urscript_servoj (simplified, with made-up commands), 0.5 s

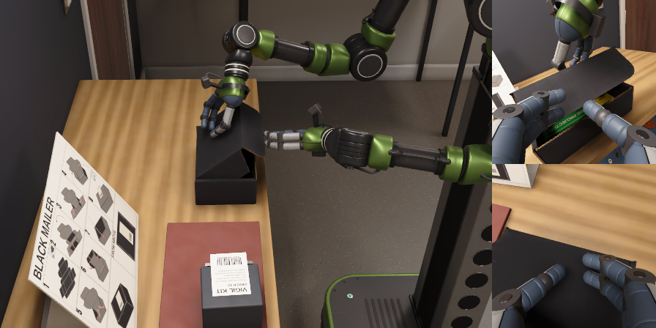R joints -10 14 96 45 -91 77, 609 -36 1033, 44 17 -88, 36 -93 0, 20, tips 0 -19 145, 12 18 147, -12 18 147. L joints -12 -26 119 60 -59 13, 457 30 1053, 89 -40 -23, -46 -82 -33, 20, tips 0 20 145, 12 -18 147, -12 -18 146. Torso joints 758. Base. Camera 573 1297 1974, -3 -78 -62, -100 3 1
right: servoj([-0.1748, 0.2438, 1.6841, 0.7786, -1.5851, 1.3496])
right: rq_move(215)
right: set_thumb([0.000, -0.019, 0.145])
right: set_index([0.012, 0.018, 0.147])
right: set_middle([-0.012, 0.018, 0.147])
left: servoj([-0.2042, -0.4487, 2.0804, 1.0483, -1.0233, 0.2301])
left: rq_move(214)
left: set_thumb([0.000, 0.020, 0.145])
left: set_index([0.012, -0.018, 0.147])
left: set_middle([-0.012, -0.018, 0.146])
set_torso([0.758])
set_base([0.000, 0.000, 0.0000])

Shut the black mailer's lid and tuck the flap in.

right: servoj([-0.1740, 0.2280, 1.6896, 0.7805, -1.5796, 1.3463])
right: rq_move(214)
right: set_index([0.012, 0.019, 0.146])
right: set_middle([-0.012, 0.020, 0.148])
left: servoj([-0.2120, -0.3274, 1.9885, 0.9511, -1.1552, 0.2482])
left: rq_move(212)
left: set_index([0.012, -0.019, 0.147])
left: set_middle([-0.012, -0.018, 0.147])
